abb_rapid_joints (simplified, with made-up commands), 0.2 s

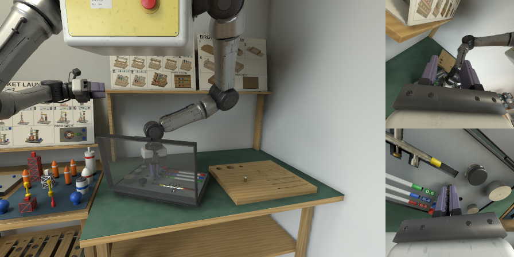R joints 43 9 -122 98 34 -69 -95, 177 10 67, 0 0 -100, -49 87 0, 5. L joints -37 18 23 131 114 -66 -50, 255 250 391, 47 -88 0, -76 -41 50, 47. Torso joints 766. Base. Camera -562 -199 422, 97 7 -22, 7 -100 2
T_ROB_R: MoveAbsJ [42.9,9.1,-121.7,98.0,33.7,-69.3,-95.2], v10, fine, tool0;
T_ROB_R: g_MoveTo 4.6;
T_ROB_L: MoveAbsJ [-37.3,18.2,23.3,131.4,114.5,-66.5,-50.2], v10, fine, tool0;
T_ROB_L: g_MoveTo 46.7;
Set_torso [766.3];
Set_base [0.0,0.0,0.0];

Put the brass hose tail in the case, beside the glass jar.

T_ROB_R: MoveAbsJ [42.5,8.8,-121.8,96.6,33.6,-68.5,-95.6], v40, fine, tool0;
T_ROB_R: g_MoveTo 0.3;
Set_base [0.1,0.0,0.0];
